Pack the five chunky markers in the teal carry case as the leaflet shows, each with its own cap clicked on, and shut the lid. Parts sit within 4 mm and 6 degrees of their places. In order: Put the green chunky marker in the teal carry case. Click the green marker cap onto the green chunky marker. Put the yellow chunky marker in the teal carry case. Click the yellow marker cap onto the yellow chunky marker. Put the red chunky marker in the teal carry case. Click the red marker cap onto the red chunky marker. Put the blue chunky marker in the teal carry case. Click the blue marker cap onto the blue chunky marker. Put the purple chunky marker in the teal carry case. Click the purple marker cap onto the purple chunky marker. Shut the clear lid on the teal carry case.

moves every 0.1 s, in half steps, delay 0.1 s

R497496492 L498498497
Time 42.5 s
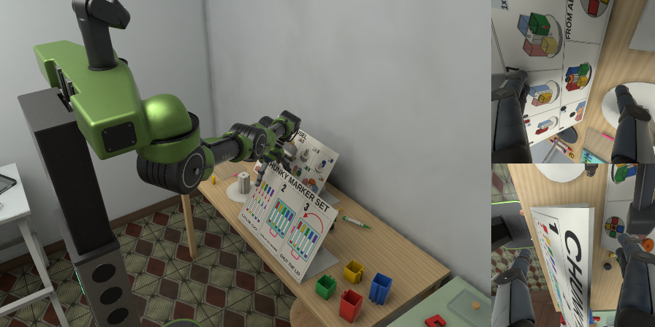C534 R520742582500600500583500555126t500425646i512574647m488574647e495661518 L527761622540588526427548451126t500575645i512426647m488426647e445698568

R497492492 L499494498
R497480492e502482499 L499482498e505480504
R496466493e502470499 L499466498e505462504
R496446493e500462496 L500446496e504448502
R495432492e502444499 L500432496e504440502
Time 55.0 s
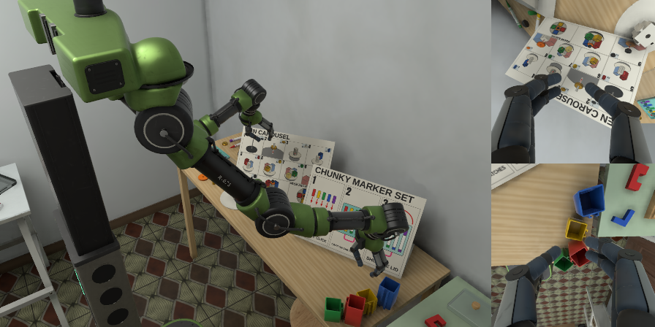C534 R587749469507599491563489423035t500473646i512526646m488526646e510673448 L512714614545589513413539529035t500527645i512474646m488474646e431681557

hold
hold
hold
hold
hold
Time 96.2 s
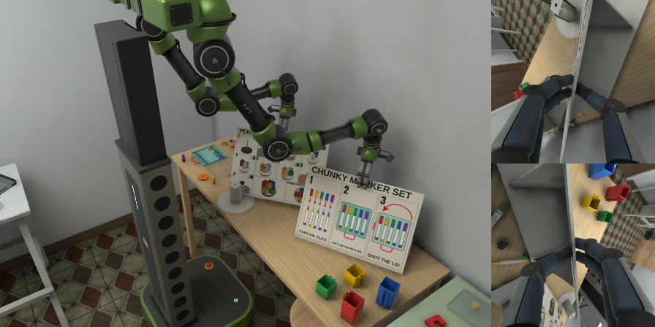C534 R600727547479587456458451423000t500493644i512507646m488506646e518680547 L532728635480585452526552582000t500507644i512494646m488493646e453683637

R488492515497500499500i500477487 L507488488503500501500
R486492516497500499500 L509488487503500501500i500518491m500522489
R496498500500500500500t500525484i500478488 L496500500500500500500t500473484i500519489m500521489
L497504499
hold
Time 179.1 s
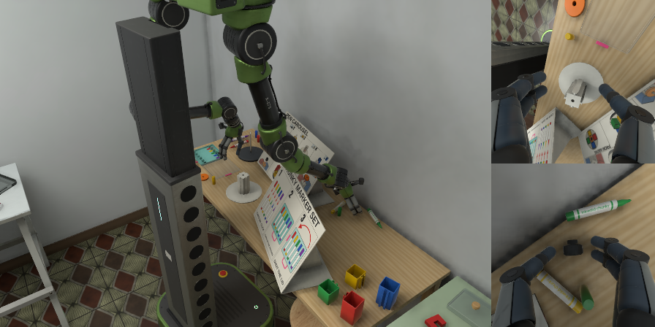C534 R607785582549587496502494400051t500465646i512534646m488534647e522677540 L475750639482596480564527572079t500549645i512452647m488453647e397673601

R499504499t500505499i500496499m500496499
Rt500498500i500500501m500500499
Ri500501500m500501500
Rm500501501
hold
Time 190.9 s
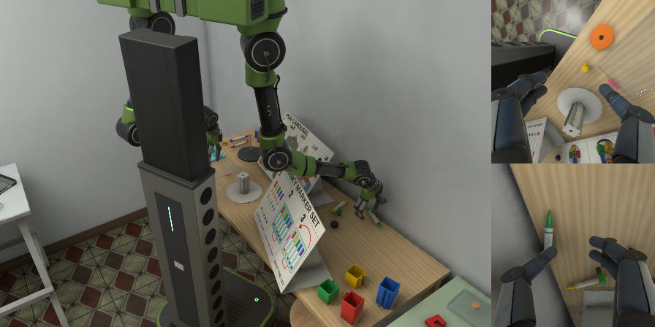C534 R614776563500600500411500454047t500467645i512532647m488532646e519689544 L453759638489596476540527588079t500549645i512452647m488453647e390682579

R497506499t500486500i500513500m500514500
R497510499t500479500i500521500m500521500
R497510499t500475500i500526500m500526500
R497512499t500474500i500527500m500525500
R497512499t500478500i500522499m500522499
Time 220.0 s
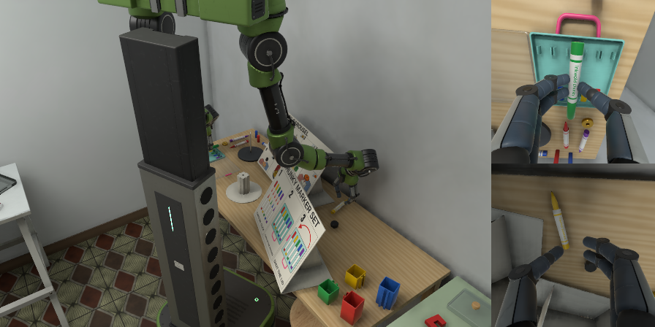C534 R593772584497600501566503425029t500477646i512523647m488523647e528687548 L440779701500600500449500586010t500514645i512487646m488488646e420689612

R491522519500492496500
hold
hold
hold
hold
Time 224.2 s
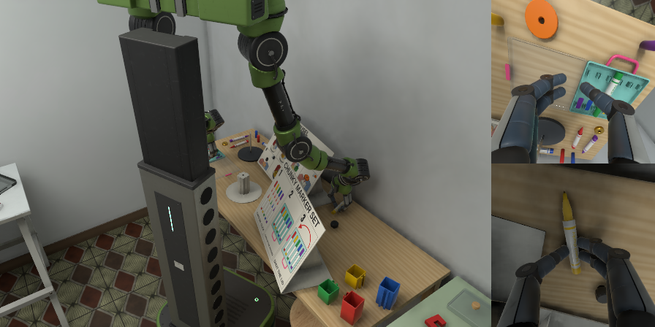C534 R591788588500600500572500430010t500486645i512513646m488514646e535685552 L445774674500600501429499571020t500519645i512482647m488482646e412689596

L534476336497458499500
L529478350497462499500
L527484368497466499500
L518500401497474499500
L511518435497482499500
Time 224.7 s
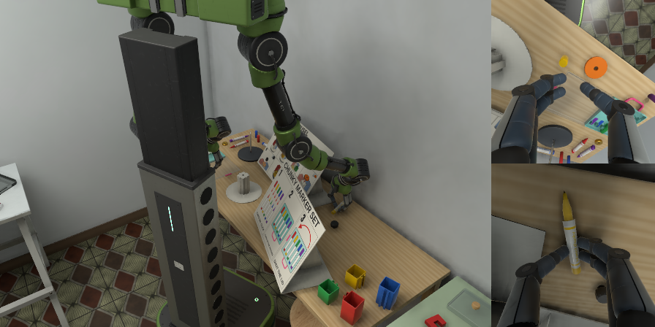C534 R591788588500600500572500430010t500486645i512513647m488514646e535685552 L452770645500600501414500550020t500519645i512482647m488482646e398687591

L504520465
hold
L499506494
hold
hold
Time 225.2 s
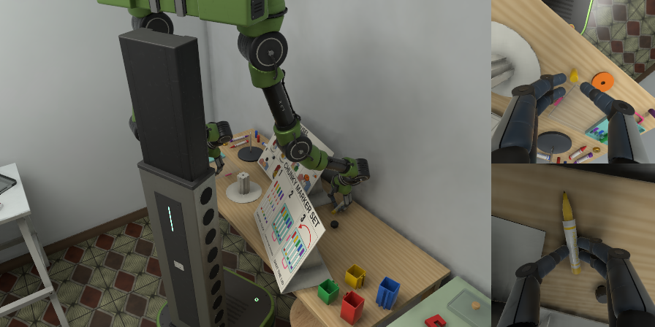C534 R591788588500600500572500430010t500486645i512513647m488514646e535685552 L453772639500600500411500545020t500519645i512482647m488482646e397687593

hold
L496518500t500504500i500496500m500496500
L495534503t500507500i500493500m500493500
L495548503
L497550504501500502500
L498542501
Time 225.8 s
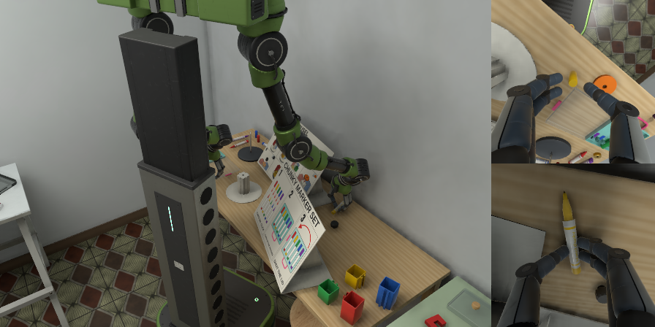C534 R591788588500600500572500430010t500486645i512513647m488514646e535685552 L452777639500600500411500545032t500525645i512476647m488476646e398687594

L498532501
L497518499500500500500
hold
hold
hold
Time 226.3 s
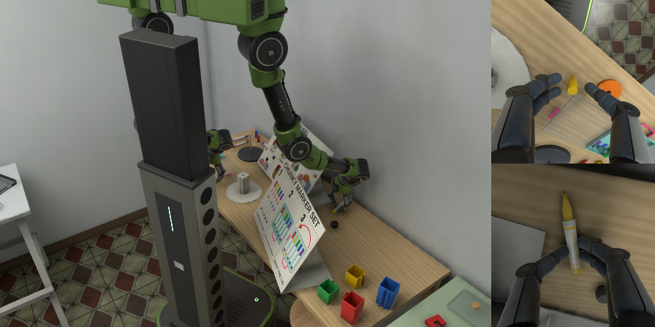C534 R591788588500600500572500430010t500486645i512513647m488514646e535685552 L452783639500600500411500545034t500526645i512475647m488475646e400688595

Lt500496500i500505500m500504500
Lt500495500i500506500m500505500
Lt500495500i500506500
Lt500495500i500506500m500505500
Rm500490496 Lt500495500i500506500m500505500
Lt500495500i500506500m500505500
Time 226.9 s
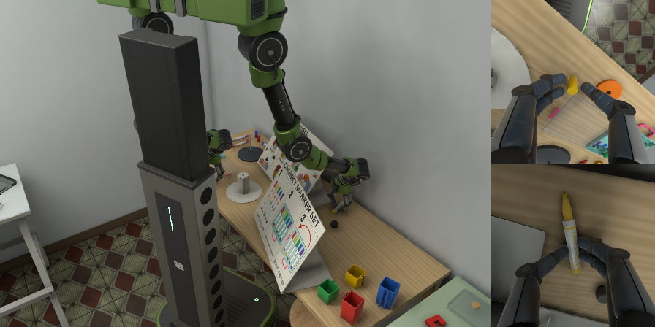C534 R591788588500600500572500430010t500486645i512513647m488514646e535685552 L452783639500600500411500545021t500520645i512482647m488481647e400688595

Lt500495500i500506499m500505500
Lt500495500i500506499m500505500
Lt500495500i500506500m500505500
Lt500495500m500505500
Lt500501500i500505500m500500499
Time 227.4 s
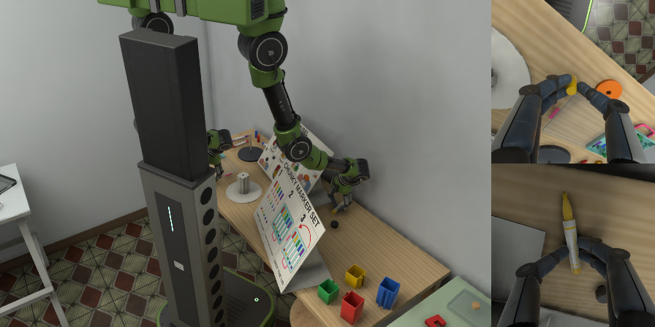C534 R591788588500600500572500430010t500486645i512513647m488514646e535685552 L452783639500600500411500545007t500513646i512490647m488487647e400688595

Lt500497499i500503499m500502499
Lt500492496i500505497m500506497
Lt500486494i500508496m500509497
Lt500490496i500506497m500507498
Li500507497m500508497
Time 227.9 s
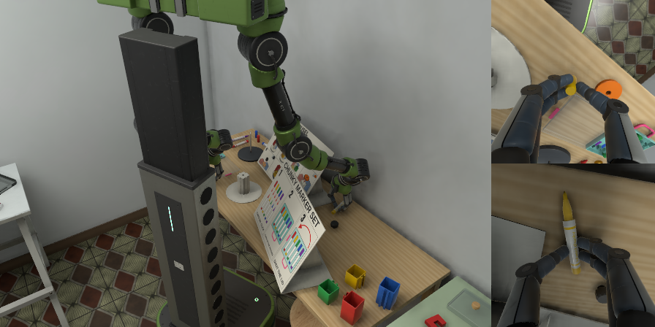C534 R591788588500600500572500430010t500486645i512513647m488514646e535685552 L452783639500600500411500545004t500511645i512492647m488488646e400688595

hold
hold
R501482493499502498500 L500472500501496497500t500491496i500508497
R503462483498504496500 L503444501502490495500m500509497
R507434463497506493500 L508428507506472484500t500490496
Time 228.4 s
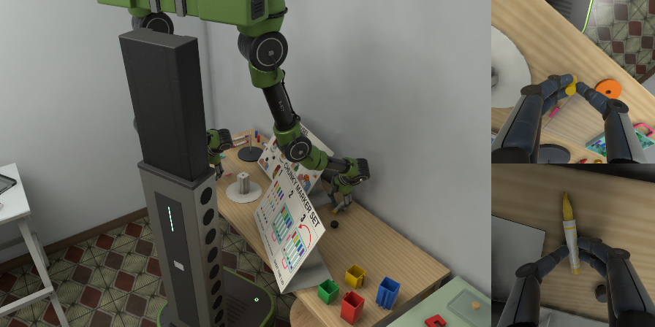C534 R591787588500600500571500430010t500486645i512513647m488514646e535685551 L453781639500600500410500544004t500511645i512492647m488488646e400688595

R508412446496510486500 L512430512508454474500
R504394434491512482500 L518440516511438466500t500489495i500510495m500510496
R499382428490516478500 L521444517512428464500
R491374429487516477500 L524448518512424464500i500510496
R484366437486516476500 L525448519511422466500i500509496
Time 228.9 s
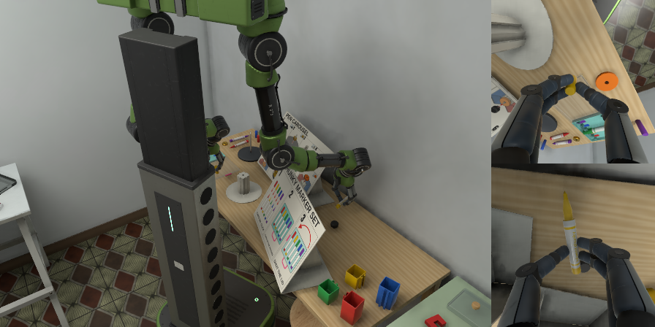C534 R593771579509600496566492426010t500486645i512513647m488514646e520689545 L456769642515599508402513517003t500511645i512492646m488488646e395686590

R477362451484512475500 L526448519507422468500
R473358466484510475500 L527448520505422469500
R470356488484506475500 L526448519503420470500
R466356507485502474500 L527448520502420472500
R462358527485496474500 L529448520499418474500
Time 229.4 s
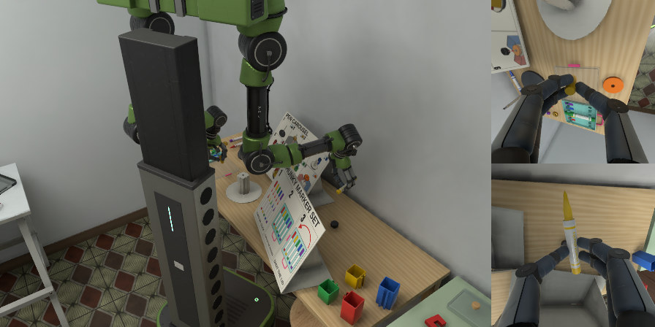C534 R589742570526595485557472422010t500486645i512513647m488514646e503689541 L462758646528592526414536463003t500511645i512492646m488488646e394685587

R459364544486488471500 L529448520498418477500
R455376563486478471500 L529448520494418478500
R451390578488468470500 L532446520492418479500
R451412585486456471500 L532446520489418481500
R453434588486448471500 L532444520487418482500
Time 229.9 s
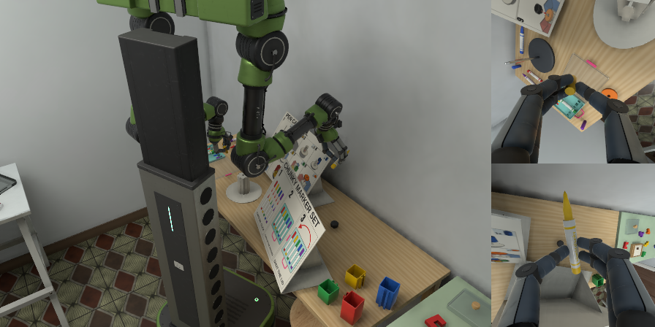C534 R581718580546587481558454433010t500486645i512513647m488514646e497689535 L468748651523589539453546424003t500511645i512492646m488488646e396686587

R455458587486440476500 L531444523483418482500
R453474588485438478500 L533444522481418483500
R448488591487436482500 L533444522477420484500
R437496596491438486500 L533442524475420485500
R421498599497448495500 L532442525472422487500
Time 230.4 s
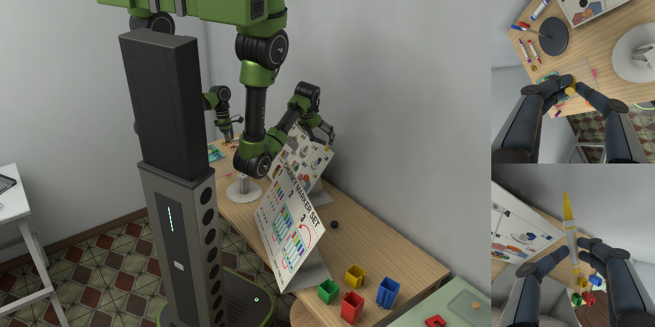C534 R573710598564576495570439464010t500486645i512513647m488514646e499688531 L474737655512592538506538407003t500511645i512492646m488488646e403688591

R405494598506462504500 L532440527468422488500
R392488590513478518500 L532440527464424488500
R382484582520492528500 L532438527462424489500m500511496
R375482572521500539500 L532438527457426489500
R371482565521500545500 L533438529456428490500
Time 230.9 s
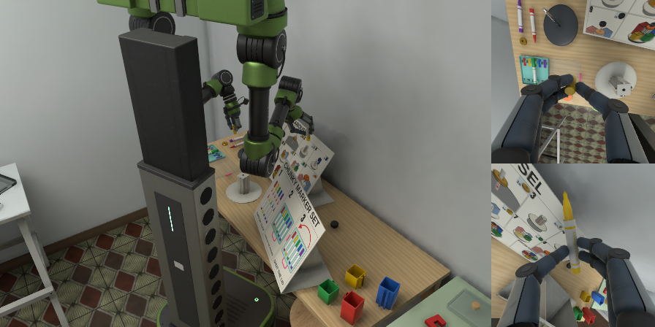C534 R554709617559580512580445476010t500486645i512513647m488514646e504689532 L481726660503598520555515418003t500511645i512492646m488488646e413689600

R371488565520492548500 L533438529451432490500
R376498565522478547500 L531438529448434489500
R387510566523464540500t500511496m500490496 L532436531444436489500
R405520567526452532500 L532436531440440490500
R422526565530446521500 L533434533438444490500
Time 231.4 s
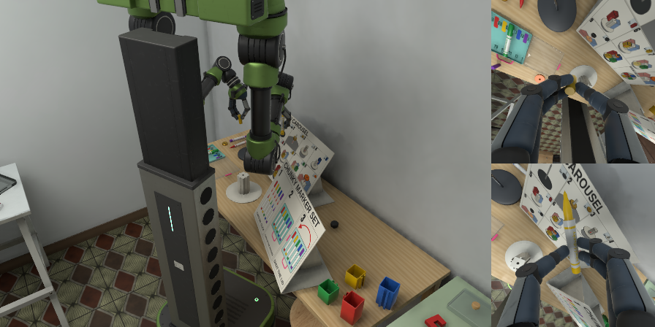C534 R529708630532590529594473481010t500486645i512513647m488514646e506689535 L488714666508599488586487451003t500511644i512492646m488489646e422689611

R437528563534444515500 L535434532434448491500
R446528559537444509500 L535434532431452490500
R454526553537448505500 L534436530431456490500
R460522543535454504500 L531440529434462491500
R466518536531462501500 L527446525439468493500
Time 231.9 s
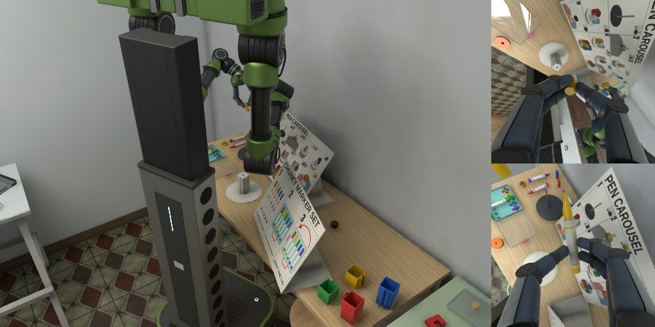C534 R517714643509582556597481512010t500486645i512513647m488514646e506689535 L495702671524584451595469492003t500511644i512492646m488489646e427686625

R471510531527468501500 L526464512451478494500
R476502529522476499500 L522482501464484495500
R483498519 L517494494479492497500
R491498509508492498500
R496498502
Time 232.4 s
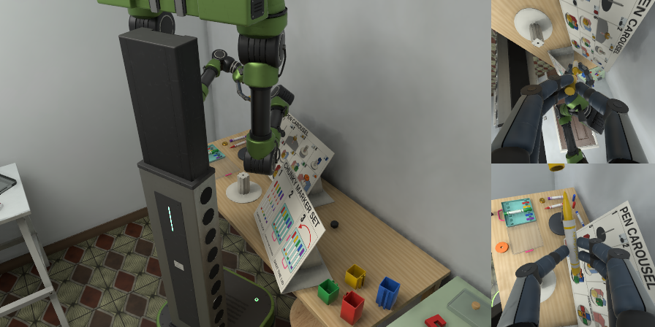C534 R512715649498573568594478526010t500486645i512513647m488514646e506689535 L500696673534566433593467514003t500511644i512492646m488489646e429685631

hold
Lt500490496m500511495
hold
hold
B500506499
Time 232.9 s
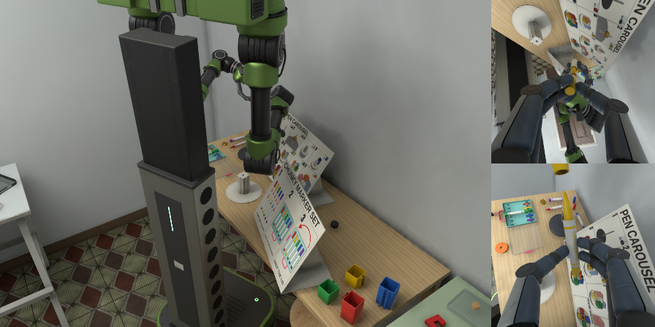C534 R512715650498572569594477527010t500486645i512513647m488514646e506689535 L500696673534566433593467514003t500511645i512492646m488489646e429685631

B500515495
B500527491
B501537488
B501547486
B501554483
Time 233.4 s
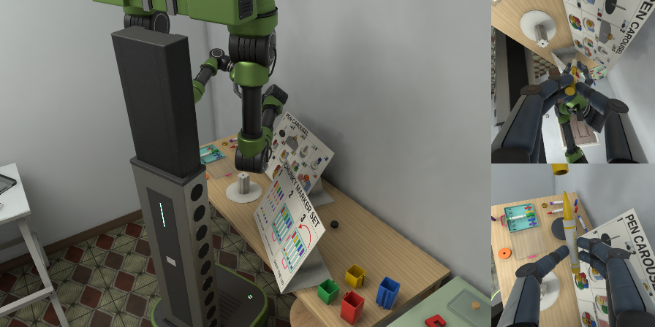C534 R505715654499572569594477524010t500486645i512513647m488514646e497689539 L494696678532566432594467512003t500511645i512492646m488489646e423685637

B501560481
B501563480
B501563480
B502562481
B502559481
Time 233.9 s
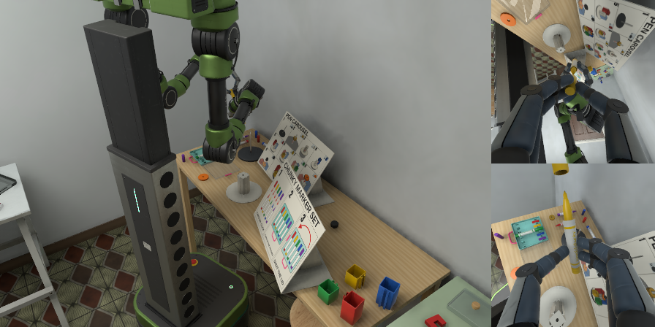C534 R485715670505572569596477518010t500486645i512513647m488514646e471689554 L476696694527566430594467505003t500511645i512492646m488489646e403684657

B501554483
B500547485
B500539488
B501528491
B501517495
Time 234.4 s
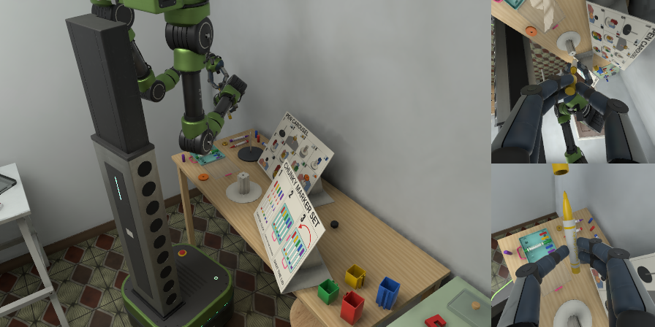C534 R471715683508572569596477513010t500486645i512513647m488514646e449689569 L462696707524566428594466500003t500511645i512492646m488489646e388685675

hold
hold
L503498493
hold
R494498502500500500500
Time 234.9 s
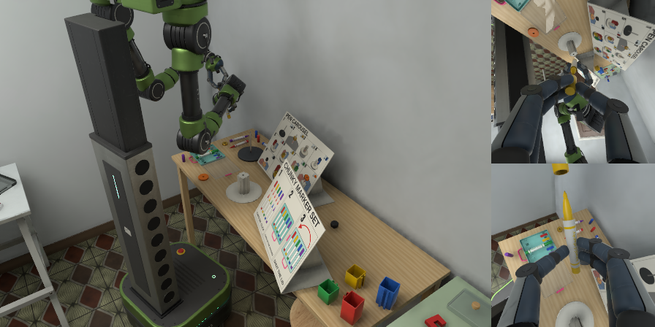C534 R470715684509572569597477512010t500486645i512513647m488514646e446689571 L462696708523566428594467499003t500511645i512492646m488489646e385685678

hold
hold
hold
hold
hold
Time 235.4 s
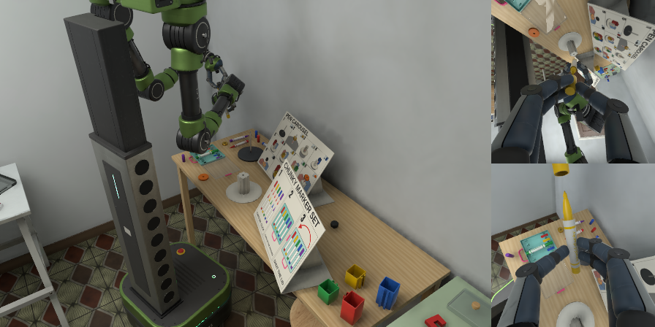C534 R469715684509572569597477512010t500486645i512513647m488514646e446689571 L462696709523566428594467500003t500511645i512492646m488489646e385685678

hold
hold
hold
R499500498 L499500498
R499506498e501508502 L499506498e501506502
